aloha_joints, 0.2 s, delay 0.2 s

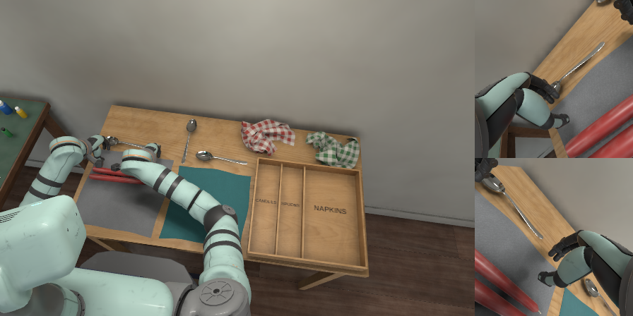R joints 53 4 -53 81 39 -104 99, 501 70 42, 0 0 -100, 100 0 0, 32, tips 13 17 104, 18 62 105, 4 62 105. L joints 20 25 -10 107 45 -96 51, 505 246 42, 0 0 -100, -100 0 0, 31, tips 12 -17 104, 18 -61 105, 3 -61 105. Torso joints 268. Base. Camera 56 -245 985, 47 3 -88, 13 -99 3
[0.357, 0.444, -0.182, 1.868, 0.783, -1.673, 0.892, 0.39, 0.012, -0.017, 0.104, 0.018, -0.061, 0.105, 0.003, -0.061, 0.105, 0.922, 0.077, -0.928, 1.407, 0.682, -1.813, 1.725, 0.39, 0.013, 0.017, 0.104, 0.018, 0.062, 0.105, 0.004, 0.062, 0.105, 0.268, 0.000, 0.000, 0.000]

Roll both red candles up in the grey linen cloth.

[0.350, 0.441, -0.195, 1.838, 0.754, -1.622, 0.873, 0.39, 0.012, -0.018, 0.104, 0.018, -0.061, 0.105, 0.003, -0.061, 0.105, 0.916, 0.075, -0.946, 1.379, 0.658, -1.770, 1.719, 0.40, 0.013, 0.016, 0.105, 0.018, 0.062, 0.105, 0.004, 0.062, 0.105, 0.268, 0.000, 0.000, 0.000]
